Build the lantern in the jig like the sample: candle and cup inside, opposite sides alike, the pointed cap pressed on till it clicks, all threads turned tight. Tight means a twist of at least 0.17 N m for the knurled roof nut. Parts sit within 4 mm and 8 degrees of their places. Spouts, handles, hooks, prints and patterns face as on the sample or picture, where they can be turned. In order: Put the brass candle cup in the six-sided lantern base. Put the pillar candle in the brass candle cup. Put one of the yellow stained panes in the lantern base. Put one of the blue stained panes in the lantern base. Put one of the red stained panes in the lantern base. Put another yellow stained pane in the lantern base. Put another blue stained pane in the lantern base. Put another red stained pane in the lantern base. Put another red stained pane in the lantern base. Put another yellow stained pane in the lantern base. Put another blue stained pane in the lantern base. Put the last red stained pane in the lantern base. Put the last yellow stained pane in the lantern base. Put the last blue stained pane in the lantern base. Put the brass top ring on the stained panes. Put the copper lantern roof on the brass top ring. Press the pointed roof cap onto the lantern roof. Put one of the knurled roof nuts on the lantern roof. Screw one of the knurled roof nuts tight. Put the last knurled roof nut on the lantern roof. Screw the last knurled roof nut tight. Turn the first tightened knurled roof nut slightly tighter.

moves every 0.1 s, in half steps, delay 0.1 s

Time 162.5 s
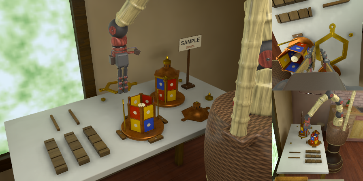C525 R481615513499600500461499592014e552474472

R567442422499488498500
R570450420499488498500
R572458419499490498500
R572472419498492497500
R567484422498494497500
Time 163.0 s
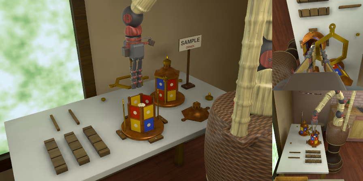C525 R498603494499600501452499588014e570462458

R552506439499496498500
R534524462
R518532481
R506526495
R503514498
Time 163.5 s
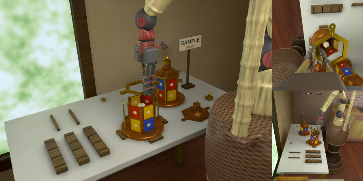C525 R507607483500600500450500587014e573461455

hold
hold
hold
hold
hold
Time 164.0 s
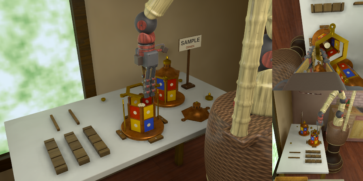C525 R507608483500600500450500587014e573462455

hold
hold
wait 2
R504502499
R504510499
R504514499
